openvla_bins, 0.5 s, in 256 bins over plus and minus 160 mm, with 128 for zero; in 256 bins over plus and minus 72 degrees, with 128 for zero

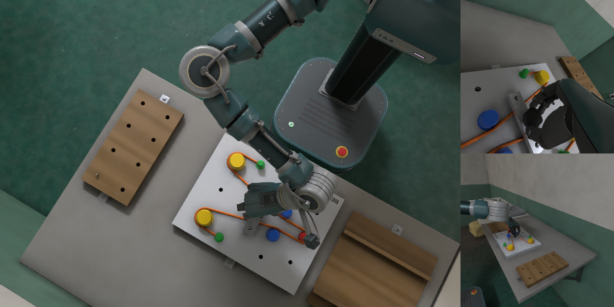R 71 136 1108, 1 19 98, -99 12 -2, 26, tips 15 25 124, 25 67 126, 6 67 125, -10 43 56, -22 42 51. Base. Camera 1184, 0 -18 -98

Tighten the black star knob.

128 129 128 128 143 207 31 128 128 128 128 128 128 128 128 128 128 128 128 128 128 128 128 128 128
